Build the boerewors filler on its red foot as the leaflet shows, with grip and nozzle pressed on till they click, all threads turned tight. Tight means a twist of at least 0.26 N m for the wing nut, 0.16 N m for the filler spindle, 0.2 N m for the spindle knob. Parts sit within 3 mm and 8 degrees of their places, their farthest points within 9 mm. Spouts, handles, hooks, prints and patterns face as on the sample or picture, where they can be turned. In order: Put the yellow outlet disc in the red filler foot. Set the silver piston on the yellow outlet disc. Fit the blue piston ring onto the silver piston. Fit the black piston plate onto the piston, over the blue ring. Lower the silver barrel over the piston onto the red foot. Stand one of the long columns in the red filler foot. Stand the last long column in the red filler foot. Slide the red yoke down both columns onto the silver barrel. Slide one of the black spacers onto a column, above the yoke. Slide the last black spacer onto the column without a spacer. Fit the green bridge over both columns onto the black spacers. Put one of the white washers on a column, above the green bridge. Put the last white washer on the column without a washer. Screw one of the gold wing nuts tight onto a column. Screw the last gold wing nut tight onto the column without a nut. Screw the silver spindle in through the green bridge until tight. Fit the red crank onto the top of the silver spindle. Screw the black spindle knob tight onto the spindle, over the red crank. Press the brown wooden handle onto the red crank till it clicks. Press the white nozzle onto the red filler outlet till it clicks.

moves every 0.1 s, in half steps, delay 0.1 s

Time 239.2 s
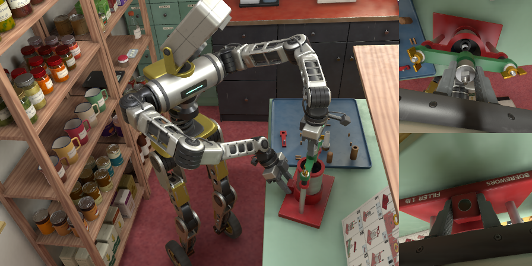C541 R554784487552582475544500590039e468710467 L567732480500600500441500419029e566678553

L501500502500610500500
L501500502500610500500
L501500502500610500500e501504497
L501500502500612500500
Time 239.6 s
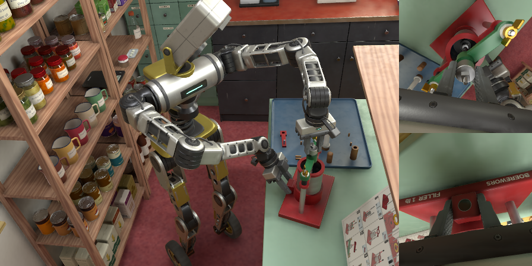C541 R554784487552582475544500590039e468710467 L567732480500600500400500490029e567681552

L501500502500612500500
L501500502500610500500
L501500502500610500500
L501500502500610500500
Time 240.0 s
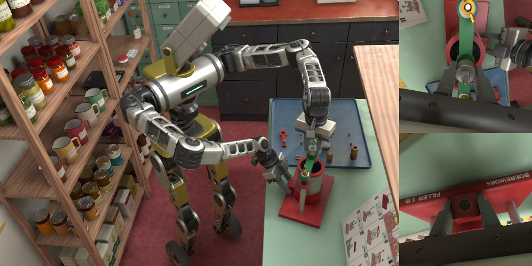C541 R554784487552582475544500590039e468710467 L567732480500600500427500568029e568682552

L501500502500612500500
L501500502500612500500e501500502
L501500502500610500500
L501500502500610500500
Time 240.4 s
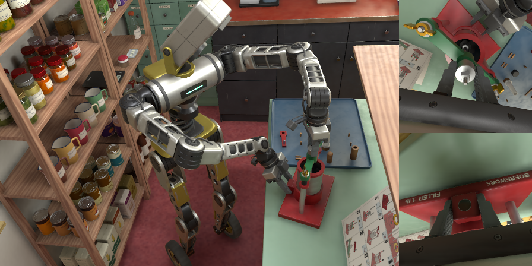C541 R554784487552582475544500590039e468710467 L567732480500600500502500600029e568684552

L500500500500610500500
L500500500500612500500
L500500500500612500500
L500500500500610500500
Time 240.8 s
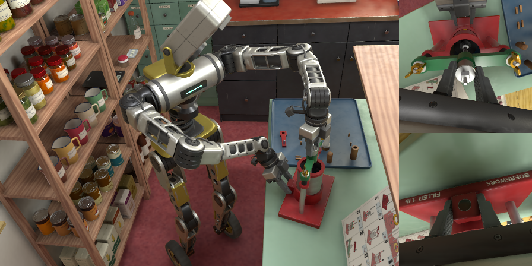C541 R554784487552582475544500590039e468710467 L567732480500600500576500565029e569686552

L500500500500586500500
L500500500500542500500
hold
hold
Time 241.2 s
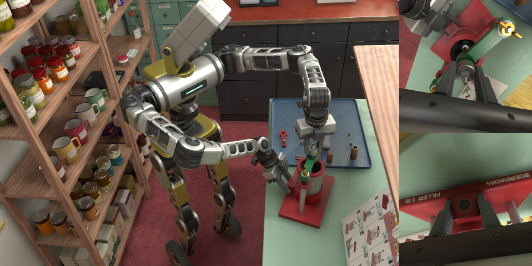C541 R554784487552582475544500590039e468710467 L567732480500600500599500510029e569687552

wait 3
L500502500
hold
hold
L500502500500500500511
hold
hold
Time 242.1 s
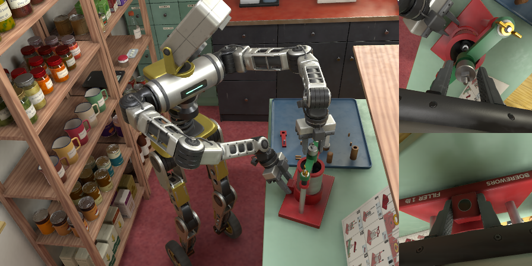C541 R554784487552582475544500590039e468710467 L567732480500600500599500510040e569687552

hold
L500500500500474500500
L500500500500426500500
L500498500500394500500e498490501
